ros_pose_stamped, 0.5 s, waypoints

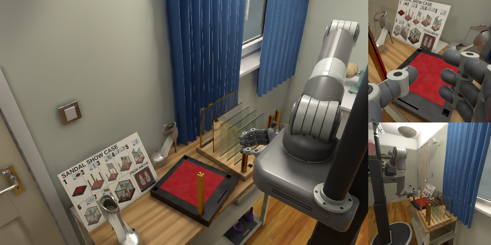R 338 -152 1002, 80 51 -31, 52 -85 -4, 32, tips 0 -29 176, 30 26 178, 0 26 178, -30 26 178. Base. Camera -90 733 1814, 54 -61 -57, -77 -64 -4
pose: {position: {x: 0.3378, y: -0.1524, z: 1.0021}, orientation: {x: -0.781, y: -0.209, z: -0.562, w: 0.176}}
gripper: {position: 0.0320}
thumb: {thumb_x: 0.0000, thumb_y: -0.0291, thumb_z: 0.1758}
index: {index_x: 0.0303, index_y: 0.0263, index_z: 0.1779}
middle: {middle_x: 0.0000, middle_y: 0.0262, middle_z: 0.1779}
ring: {ring_x: -0.0303, ring_y: 0.0263, ring_z: 0.1776}
base: {forward: 0.0000, left: 0.0000, turn_left: 0.000}

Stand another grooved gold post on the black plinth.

pose: {position: {x: 0.3185, y: -0.2302, z: 0.9985}, orientation: {x: -0.815, y: 0.009, z: -0.580, w: -0.002}}
gripper: {position: 0.0330}
thumb: {thumb_x: 0.0000, thumb_y: -0.0288, thumb_z: 0.1756}
index: {index_x: 0.0303, index_y: 0.0266, index_z: 0.1779}
middle: {middle_x: 0.0000, middle_y: 0.0264, middle_z: 0.1778}
ring: {ring_x: -0.0303, ring_y: 0.0262, ring_z: 0.1777}
base: {forward: 0.0001, left: 0.0000, turn_left: 0.000}
